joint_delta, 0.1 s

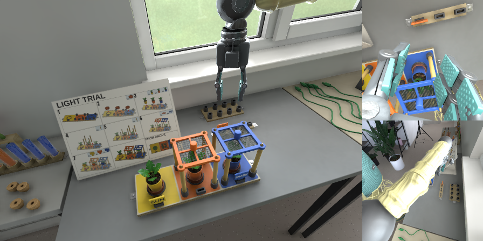R joints 108 42 71 97 -72 -83 -74, 765 -181 218, -9 4 -100, -81 -58 5, 48. Torso joints 599. Base. Camera 491 210 517, 61 -44 -66, -64 -77 -8

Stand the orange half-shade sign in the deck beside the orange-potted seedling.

R473494514449501489280500 B500500500
